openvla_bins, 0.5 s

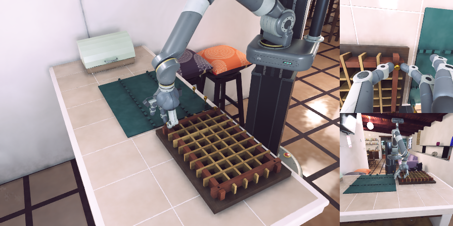R -9 39 1171, 2 77 63, -45 -56 70, 16, tips 0 -18 174, 30 95 176, 0 21 177, -30 95 176. Base. Camera 794, -6 -81 -58

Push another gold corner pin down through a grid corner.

128 118 123 128 128 128 43 128 128 129 128 145 116 128 127 128 128 146 116 128 128 128
